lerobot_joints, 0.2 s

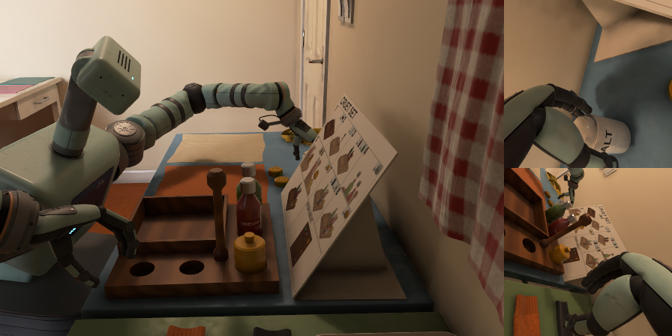R joints 137 142 -80 126 159 -75 -21, 417 -355 172, 38 14 -91, 52 79 33, 40, tips 13 13 104, 18 66 105, 4 65 105. L joints 96 96 -60 99 108 -70 22, 650 374 50, 9 19 -98, -91 42 0, 60, tips 13 -3 105, 18 -75 105, 4 -76 105. Torso joints 46. Base. Camera 671 -783 482, -15 92 -37, 99 15 -2
{"right_j1.pos": 136.9, "right_j2.pos": 142.3, "right_j3.pos": -80.4, "right_j4.pos": 126.3, "right_j5.pos": 159.3, "right_j6.pos": -74.6, "right_j7.pos": -21.2, "right_grip.pos": 50, "right_thumb_x.pos": 12.7, "right_thumb_y.pos": 13.1, "right_thumb_z.pos": 104.3, "right_index_x.pos": 17.6, "right_index_y.pos": 65.9, "right_index_z.pos": 105.1, "right_middle_x.pos": 3.6, "right_middle_y.pos": 65.4, "right_middle_z.pos": 105.3, "left_j1.pos": 96.5, "left_j2.pos": 95.7, "left_j3.pos": -59.6, "left_j4.pos": 98.6, "left_j5.pos": 107.7, "left_j6.pos": -69.5, "left_j7.pos": 21.7, "left_grip.pos": 74, "left_thumb_x.pos": 13.1, "left_thumb_y.pos": -3.2, "left_thumb_z.pos": 104.8, "left_index_x.pos": 18.1, "left_index_y.pos": -75.5, "left_index_z.pos": 105.0, "left_middle_x.pos": 3.6, "left_middle_y.pos": -75.5, "left_middle_z.pos": 105.0, "t1.pos": 45.7, "forward.pos": 0.0, "left.pos": 0.0, "turn_left.pos": 0.0}

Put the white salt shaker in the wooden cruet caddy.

{"right_j1.pos": 136.9, "right_j2.pos": 142.2, "right_j3.pos": -80.4, "right_j4.pos": 126.3, "right_j5.pos": 159.3, "right_j6.pos": -74.6, "right_j7.pos": -21.2, "right_grip.pos": 49, "right_thumb_x.pos": 12.9, "right_thumb_y.pos": 13.3, "right_thumb_z.pos": 104.1, "right_index_x.pos": 17.5, "right_index_y.pos": 65.9, "right_index_z.pos": 105.1, "right_middle_x.pos": 3.6, "right_middle_y.pos": 65.5, "right_middle_z.pos": 105.2, "left_j1.pos": 96.5, "left_j2.pos": 95.7, "left_j3.pos": -59.6, "left_j4.pos": 98.6, "left_j5.pos": 107.8, "left_j6.pos": -69.6, "left_j7.pos": 21.7, "left_grip.pos": 66, "left_thumb_x.pos": 13.1, "left_thumb_y.pos": -6.2, "left_thumb_z.pos": 103.8, "left_index_x.pos": 18.1, "left_index_y.pos": -69.5, "left_index_z.pos": 105.0, "left_middle_x.pos": 3.6, "left_middle_y.pos": -70.5, "left_middle_z.pos": 105.0, "t1.pos": 45.7, "forward.pos": 0.0, "left.pos": 0.0, "turn_left.pos": 0.0}
